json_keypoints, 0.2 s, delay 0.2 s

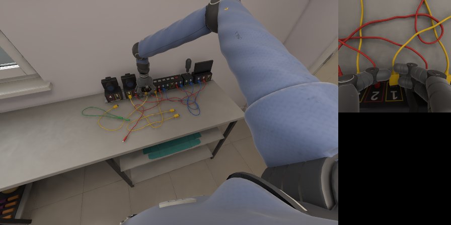R 907 -103 39, 7 5 -100, 5 100 5, 8, tips 0 -19 158, 15 6 160, -15 18 160. Base. Head -19 49. Camera 128 -29 710, 62 -21 -75, -32 -95 0
{"arm": {"points": [898.6, -109.6, 158.2, 906.7, -117.5, 37.9, 908.2, -89.5, 39.5], "thumb": [0.0, -18.7, 158.4], "index": [15.2, 6.0, 160.3], "middle": [-15.2, 17.7, 159.9]}, "base": [0.0, 0.0, 0.000], "head": [-0.325, 0.851]}

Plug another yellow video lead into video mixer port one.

{"arm": {"points": [911.8, -110.2, 158.3, 920.9, -114.4, 38.3, 922.1, -94.4, 39.4], "thumb": [0.0, 2.7, 144.6], "index": [15.2, -12.1, 148.0], "middle": [-15.2, -0.7, 149.6]}, "base": [-0.2, 0.0, 0.000]}
